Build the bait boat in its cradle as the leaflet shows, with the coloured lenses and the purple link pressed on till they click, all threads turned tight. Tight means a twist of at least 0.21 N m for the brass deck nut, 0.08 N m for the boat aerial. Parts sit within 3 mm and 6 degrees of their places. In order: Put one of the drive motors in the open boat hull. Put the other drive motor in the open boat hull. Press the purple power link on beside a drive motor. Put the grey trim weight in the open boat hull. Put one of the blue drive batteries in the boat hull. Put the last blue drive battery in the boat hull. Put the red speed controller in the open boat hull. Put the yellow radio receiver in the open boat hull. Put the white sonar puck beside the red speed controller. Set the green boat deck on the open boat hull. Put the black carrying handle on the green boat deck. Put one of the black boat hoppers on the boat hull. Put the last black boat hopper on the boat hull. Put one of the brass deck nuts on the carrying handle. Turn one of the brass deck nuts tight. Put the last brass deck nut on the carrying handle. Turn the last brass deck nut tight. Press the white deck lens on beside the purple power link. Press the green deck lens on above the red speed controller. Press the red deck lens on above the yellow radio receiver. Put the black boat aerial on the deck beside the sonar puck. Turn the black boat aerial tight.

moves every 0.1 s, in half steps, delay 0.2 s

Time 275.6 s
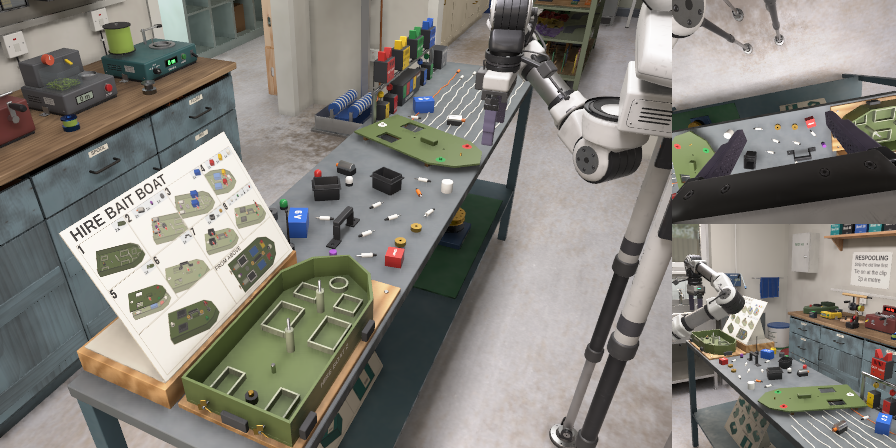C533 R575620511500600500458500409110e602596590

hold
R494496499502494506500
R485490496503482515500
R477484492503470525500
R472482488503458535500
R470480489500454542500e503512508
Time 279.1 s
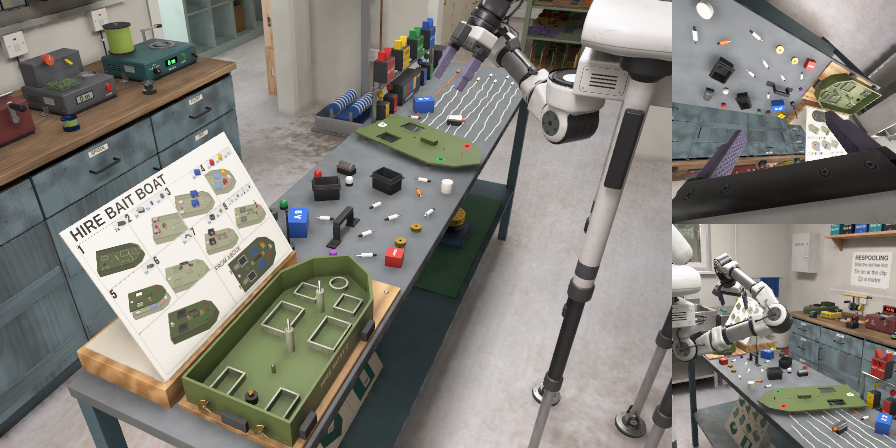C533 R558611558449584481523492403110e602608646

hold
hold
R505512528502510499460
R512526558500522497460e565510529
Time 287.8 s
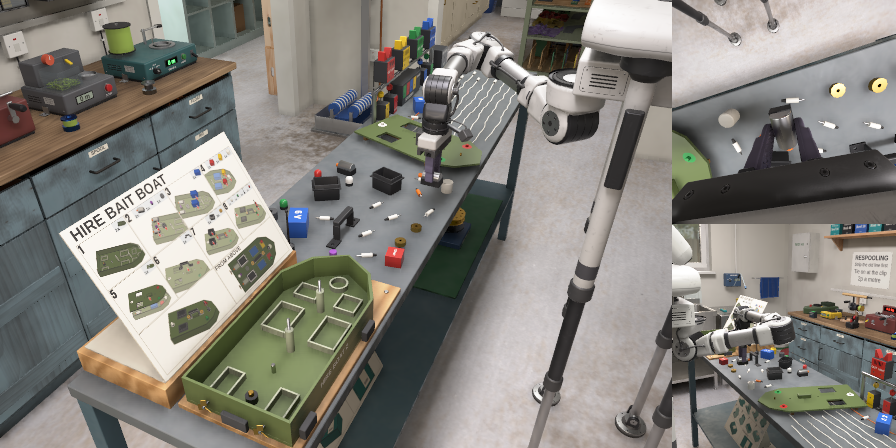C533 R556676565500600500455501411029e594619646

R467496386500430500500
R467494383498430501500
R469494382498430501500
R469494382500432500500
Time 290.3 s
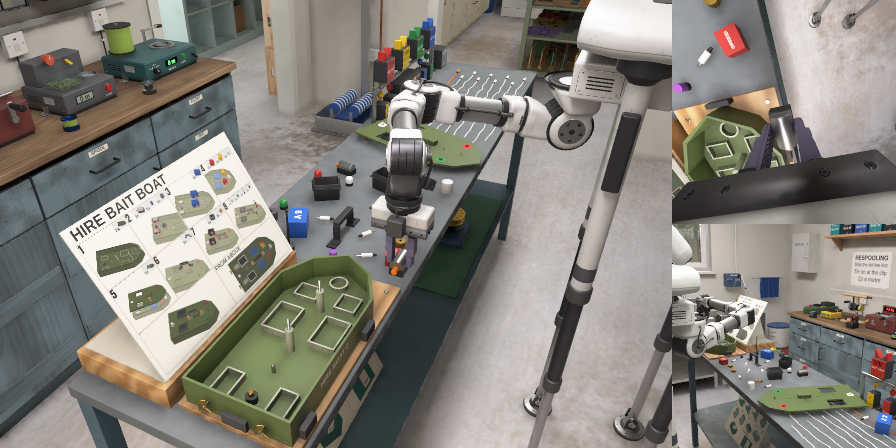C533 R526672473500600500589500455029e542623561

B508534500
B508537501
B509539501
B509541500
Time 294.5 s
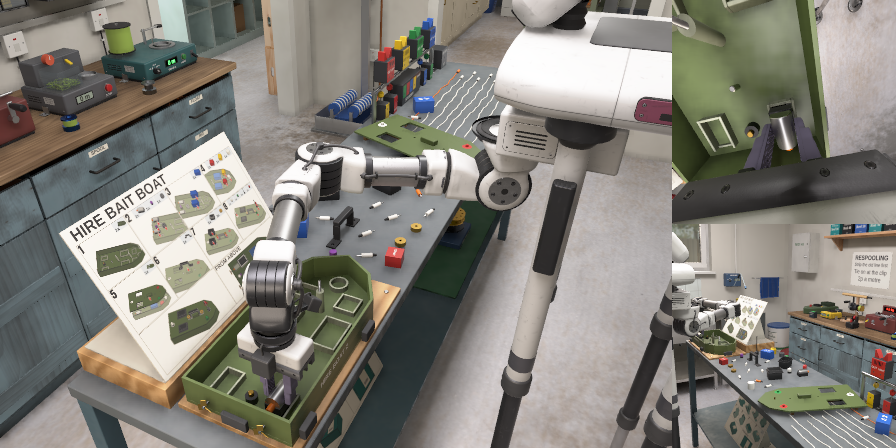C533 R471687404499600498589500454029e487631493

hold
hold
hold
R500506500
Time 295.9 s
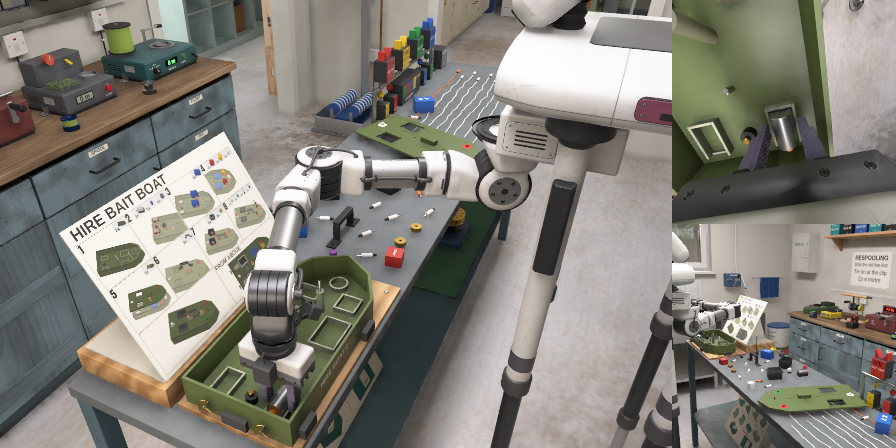C533 R471691404499600498589500454038e487633493

hold
R500470500
R501438504
R503422528500510500500
R507426557500522500500
R508440590500536500500
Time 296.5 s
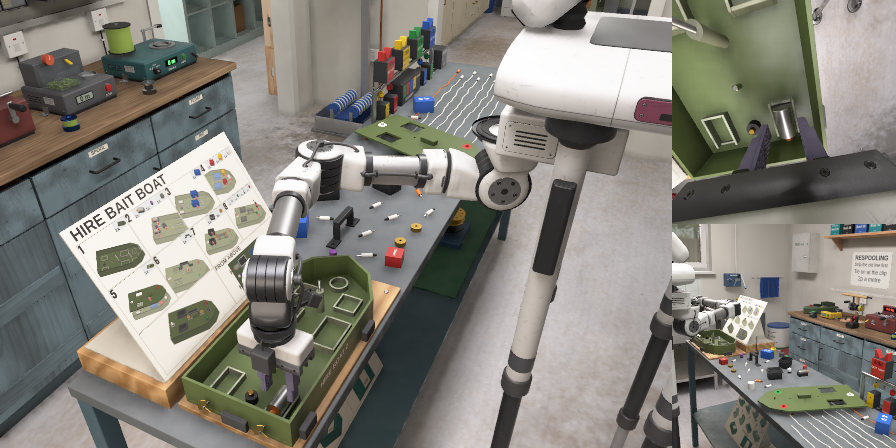C533 R472682405499600498589500454038e487629494

R513458614500548500500
R516476624499558498500
R515488627500566497508
R516496624502570499500
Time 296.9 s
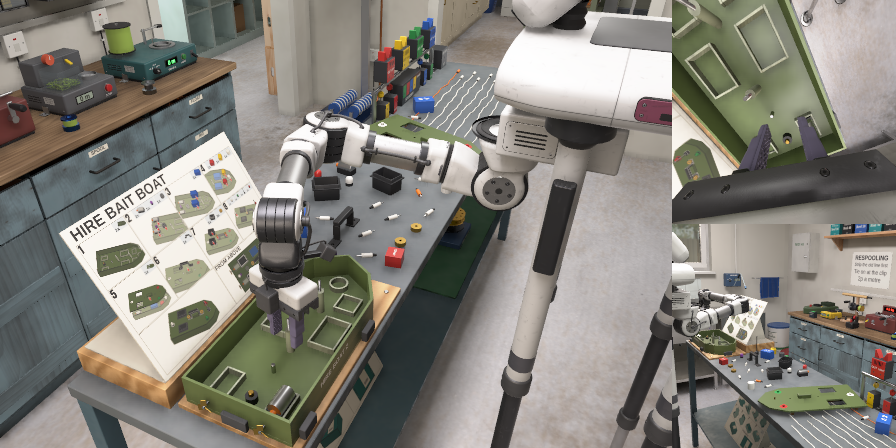C533 R474671425498600498571500430038e489622511

R516502622502572499500
R516506617502574499500
R515506613500576500500
R513506607500574500500
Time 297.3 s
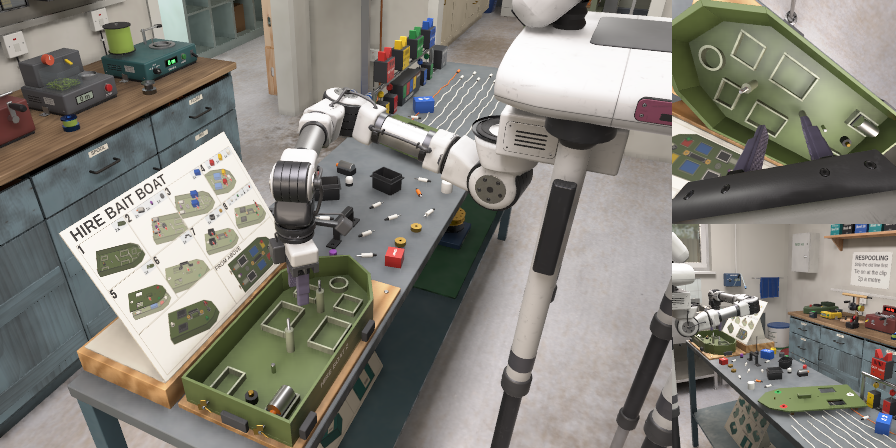C533 R478671452498600499526500404046e498619536

R513506604500574497500
R513506599500574497500
R511506598500574500500
R513506597500572500500
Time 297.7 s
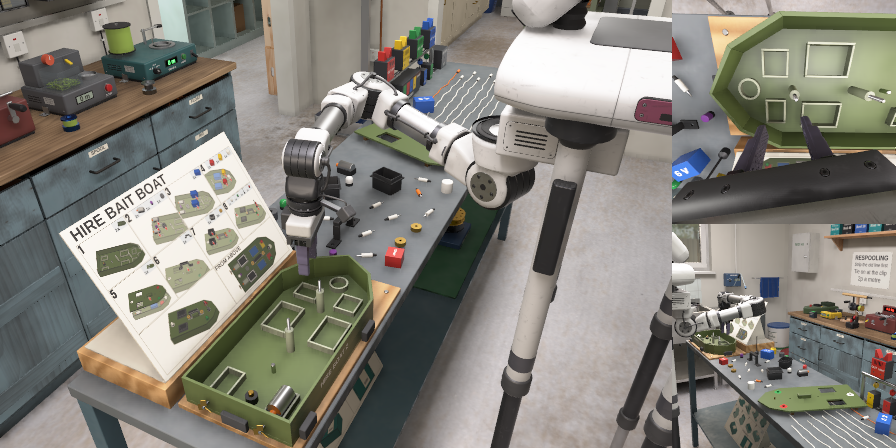C533 R481672475499600500471500404046e513617556

R512506595502572499500
R511506593502574499500
R512504592500574500500
R512504592500574500500
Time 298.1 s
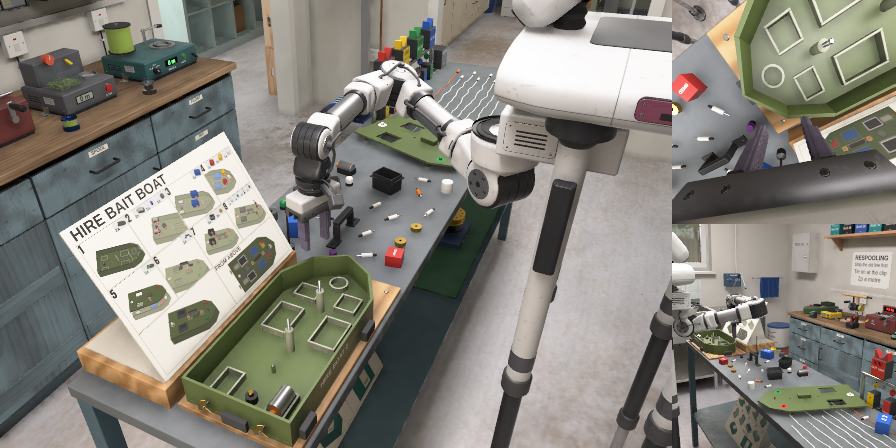C533 R484673495499600501425500434046e530615570

R512506592500572500500
R512506592500572500500
R512506592500574500500
R512504592502574499500
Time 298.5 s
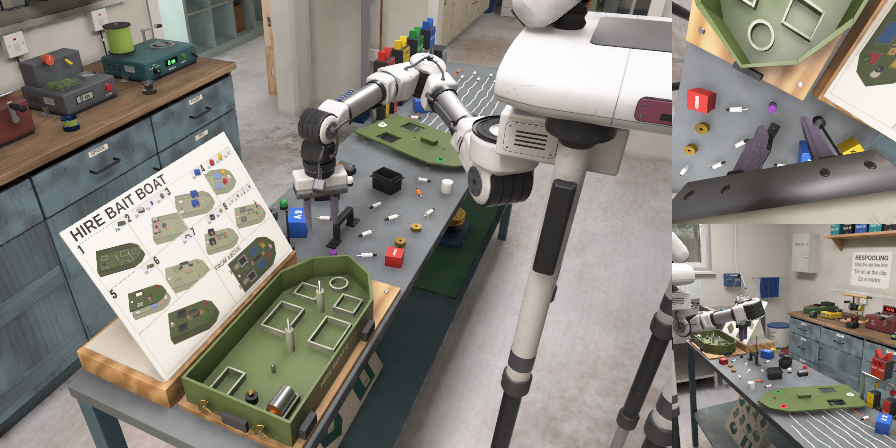C533 R487675515499600501401500483046e548614578

R512506592502572499500
R512506592500572500500
R514506594500572500500
R513506597500574500500
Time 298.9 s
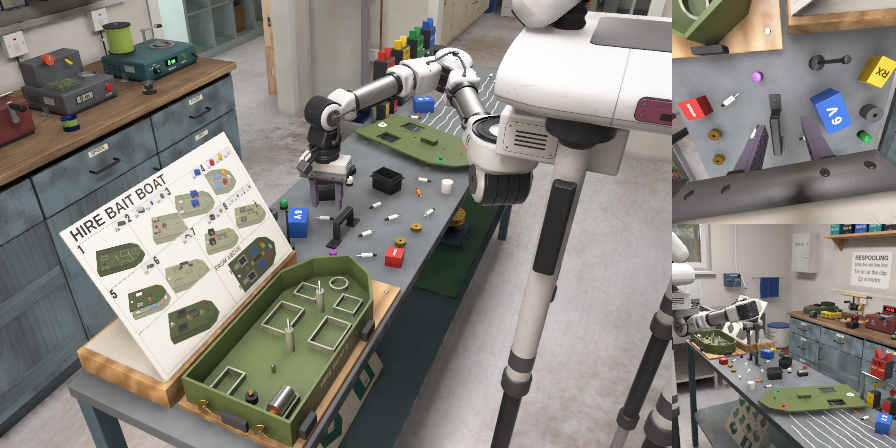C533 R490676533500600501405500531046e564612582

R513506597500574500500
R513506599500572500500
R512506602502572499500
R513506607502572499500
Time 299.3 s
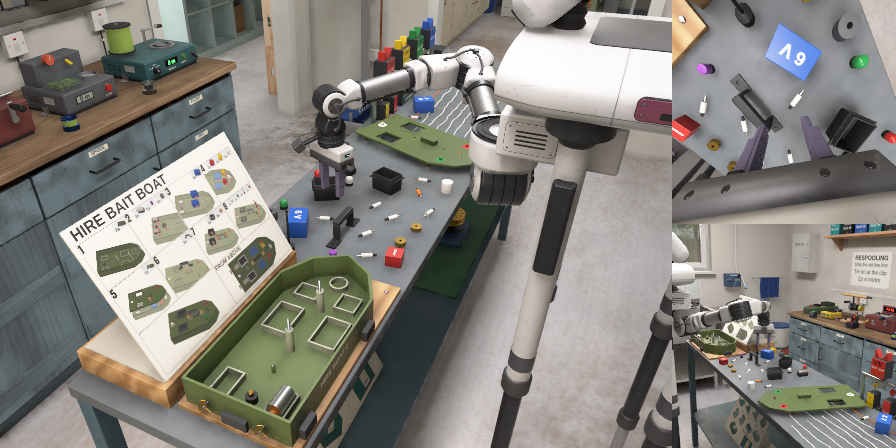C533 R493677556500600500441501581046e577611583

R515508610503574500500
R517508616501574502500
R515508620500572500500
R516508624502568499500
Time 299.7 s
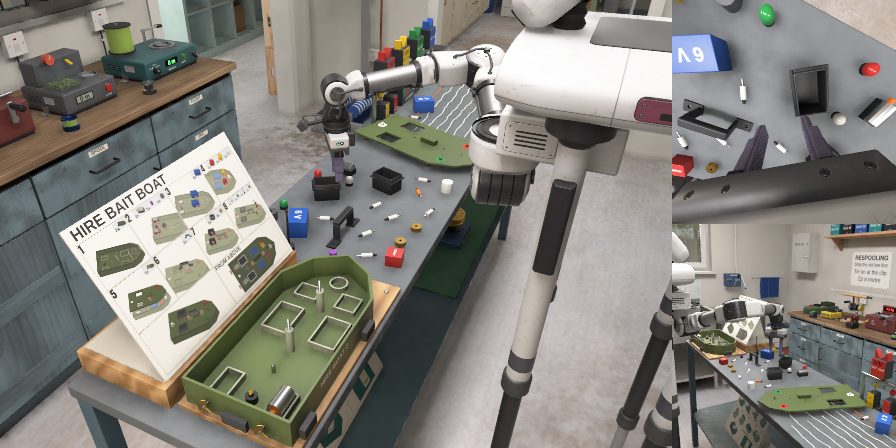C533 R496678580500600500493500600046e585610582

R517508623502564499500
R516508617503556500500
R515508605503546500500
R511506583502532499500
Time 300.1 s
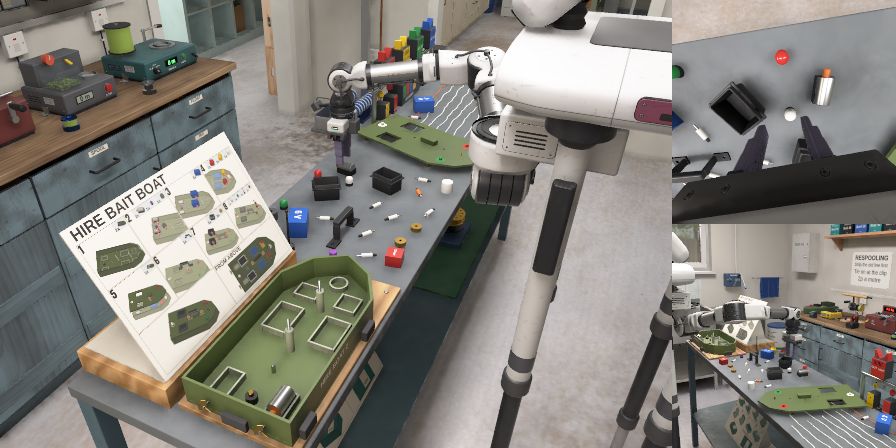C533 R500680606500600499542501591046e586612582

R507504557500520500500
R501502529
R500500507503502500500
R499500498
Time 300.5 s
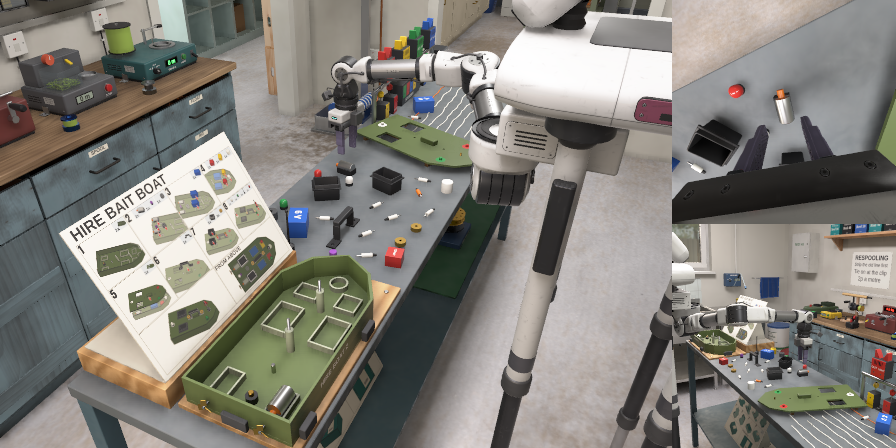C533 R503681622500600499561501579046e583615583

R500500500500500500500
hold
hold
R498518497
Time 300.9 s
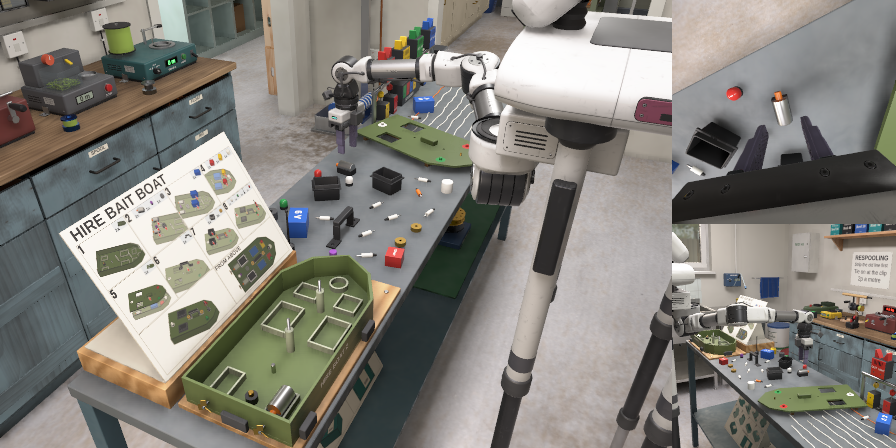C533 R503681623500600500561500579046e583615583

R495538496
R496552498
R499552498
R500546497
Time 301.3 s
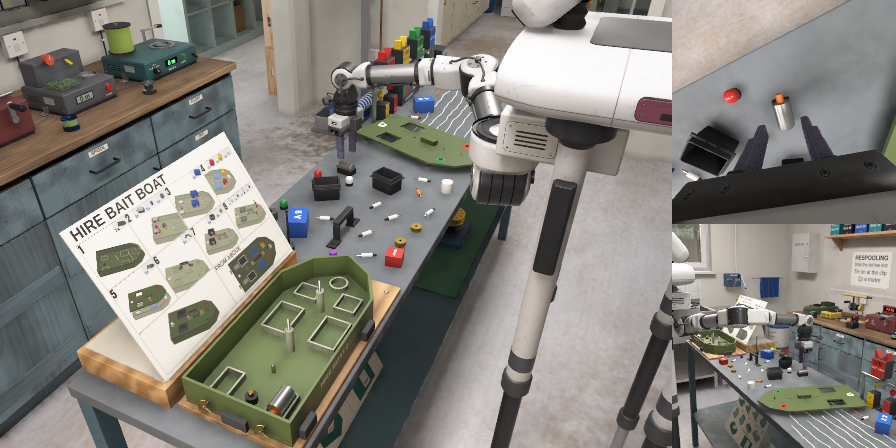C533 R502686623500600500561500579046e583617584

R500532500
R500518500
R500506500
hold
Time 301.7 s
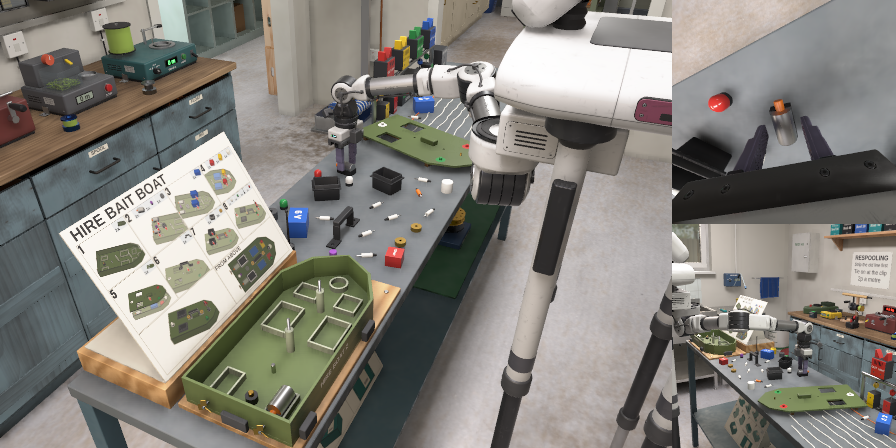C533 R502695622500600500561500579046e582621585

R500500500500500500460
R500500500500500500460
R500500500500500500460
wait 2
R500500500500498500469
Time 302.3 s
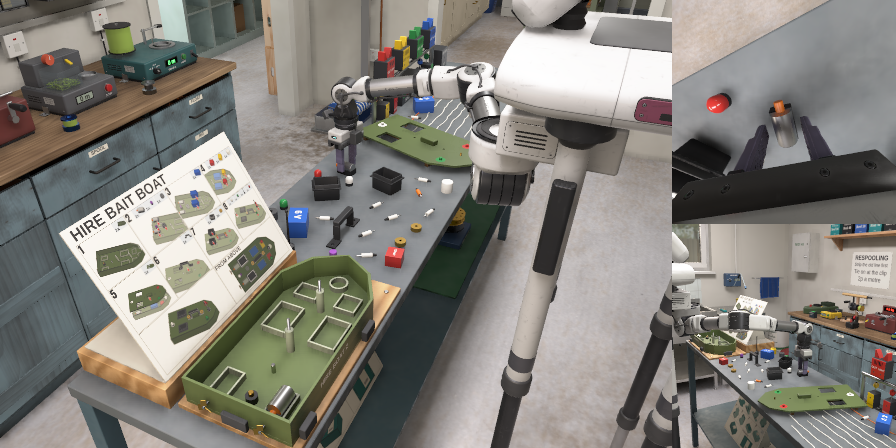C533 R502695622500600500561500579038e582622585

hold
R500500500500500500500
hold
hold
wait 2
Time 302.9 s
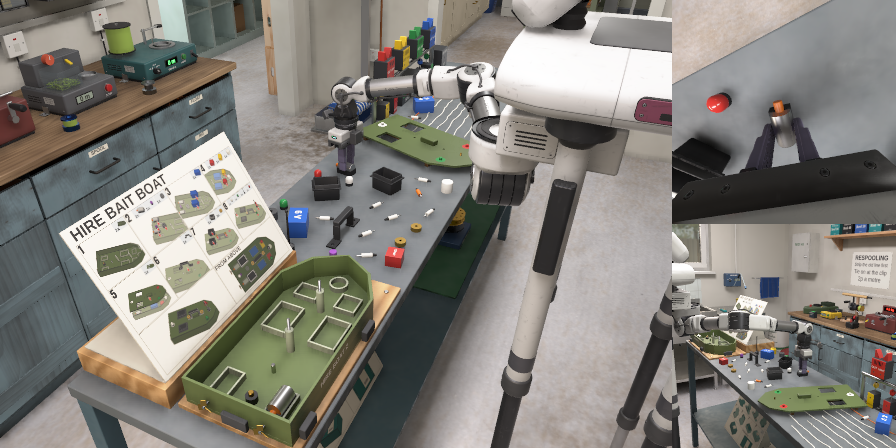C533 R502695622500600500561500579027e582622585

R500468500
R498440494
R489436461500494500500
R479450424500488500500
R473456401500484500500
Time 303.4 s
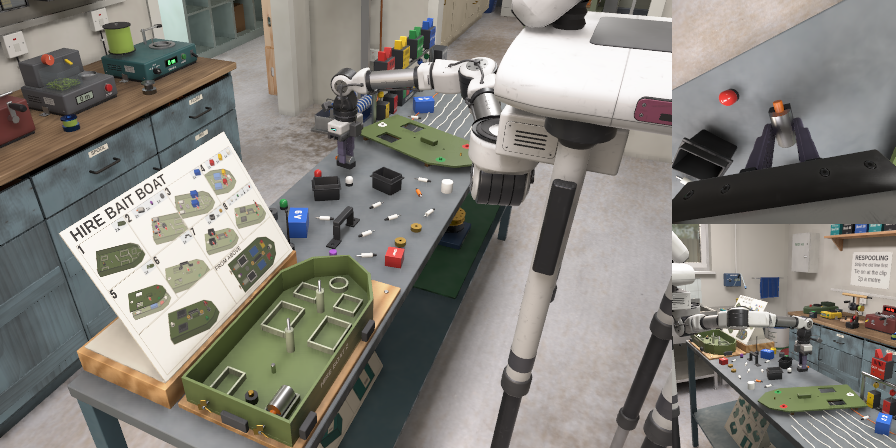C533 R502689622500600500561500579027e583619584

R472456392500482500500
R472458387500480500500
R470462383498478501500e490498500
R468464385497474500500e479512505
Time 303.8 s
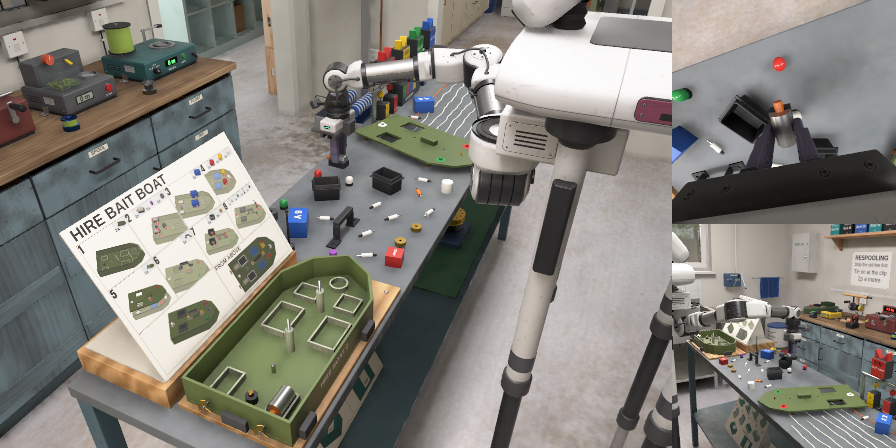C533 R496678599500600501550499587027e583610582

R470468386497472500500
R470466383500472500500
R470464383500470500500e454506501
R470466383500468500500e445516503
